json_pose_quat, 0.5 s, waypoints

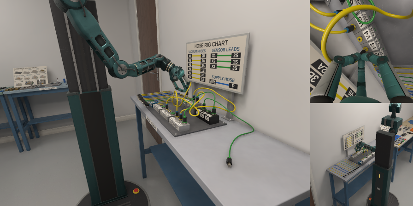R 29 552 1006, 7 49 -87, -87 -39 -29, 2, tips 0 -10 153, 7 4 151, -9 5 152. Base. Camera 870 56 1230, -90 31 -30, 34 94 -6
{"arm": {"position": [0.029, 0.552, 1.006], "rotation": [0.235, -0.830, 0.497, 0.096], "gripper": 0.002, "thumb": [0.000, -0.010, 0.153], "index": [0.007, 0.004, 0.151], "middle": [-0.009, 0.005, 0.152]}, "base": [0.000, 0.000, 0.000]}

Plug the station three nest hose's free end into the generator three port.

{"arm": {"position": [0.029, 0.551, 0.991], "rotation": [0.234, -0.830, 0.497, 0.096], "gripper": 0.000, "thumb": [0.000, -0.006, 0.151], "index": [0.004, 0.002, 0.150], "middle": [-0.003, 0.002, 0.149]}}
